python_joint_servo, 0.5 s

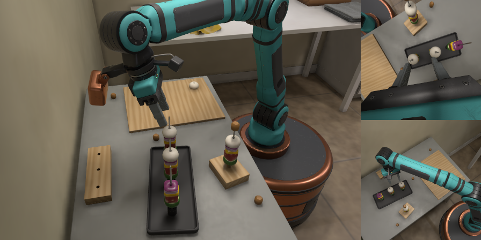R joints -49 18 70 13 105 48, 496 582 226, -31 -2 -95, -6 100 0, 55. Camera 397 1142 660, 8 -78 -63, -100 -10 0
arm.servo_j([-0.860, 0.308, 1.218, 0.233, 1.831, 0.839])
arm.gripper.move(0.055)

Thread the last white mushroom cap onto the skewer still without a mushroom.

arm.servo_j([-0.738, 0.119, 1.502, 0.198, 1.767, 0.694])
